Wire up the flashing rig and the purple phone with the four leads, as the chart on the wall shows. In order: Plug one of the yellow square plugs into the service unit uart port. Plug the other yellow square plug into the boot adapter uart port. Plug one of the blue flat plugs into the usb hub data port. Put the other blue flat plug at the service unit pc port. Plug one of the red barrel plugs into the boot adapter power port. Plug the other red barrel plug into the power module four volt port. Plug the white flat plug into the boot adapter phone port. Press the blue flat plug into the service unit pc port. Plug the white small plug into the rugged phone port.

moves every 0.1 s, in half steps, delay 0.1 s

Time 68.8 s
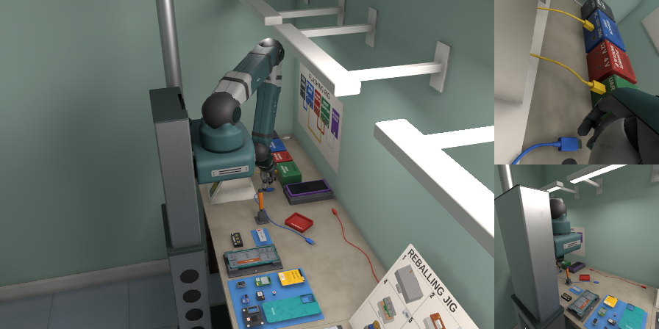C531 R515768645509599488530509595020t517522606i517571608m507543574e516627643

R506494507504468474500
R505496505502470475500
R505496505503474477500
R503496503503484485500
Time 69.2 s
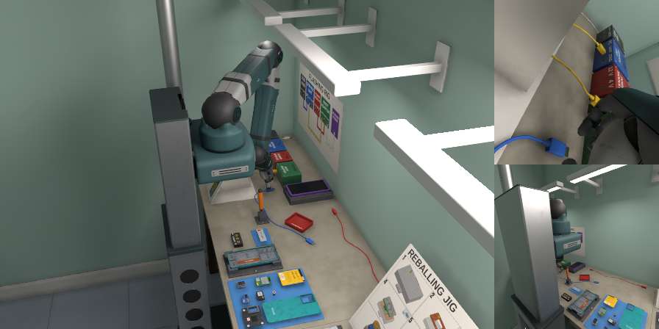C531 R518766647532595496504502600020t517522606i517571608m507543574e515630644

hold
hold
R493516497501498498500
R489530496503494495500
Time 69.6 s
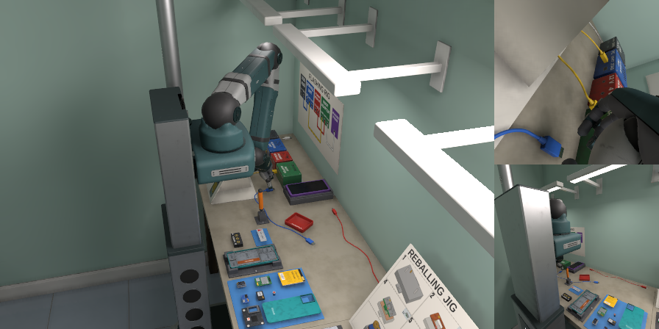C531 R518766648535594498502502600020t517522606i517571608m507543574e514632645

R491532498503494495500
R494528499
R497524497
R500520498
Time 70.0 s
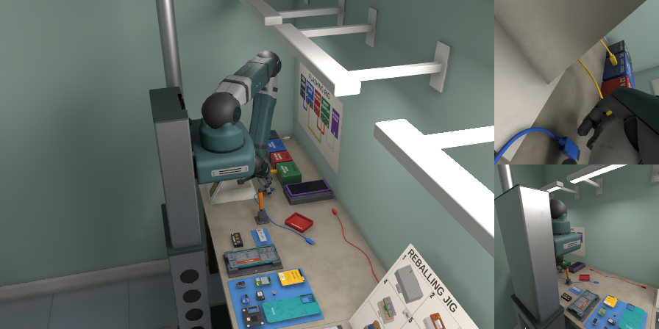C531 R516774647537593500498500600020t517522606i517571608m507543574e514640646

hold
R498504499
hold
hold
Rt501505500i500496501
